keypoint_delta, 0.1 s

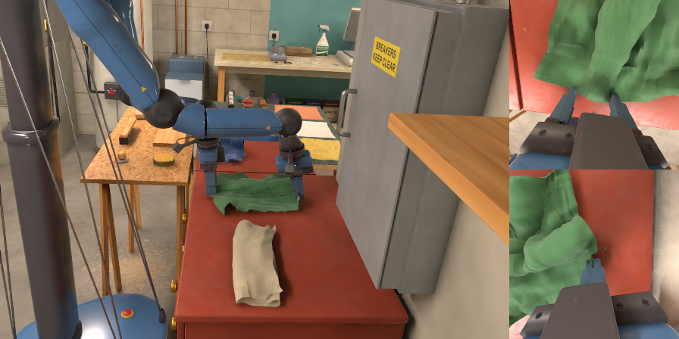R 162 576 1170, 24 97 10, 97 -24 3, 2. L -90 596 1232, 11 99 0, 5 0 -100, 63. Base. Camera 1530, 2 40 92, 100 -6 0

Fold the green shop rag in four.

R500500500505499500496501500 L501502503498501495497500509 B500500500
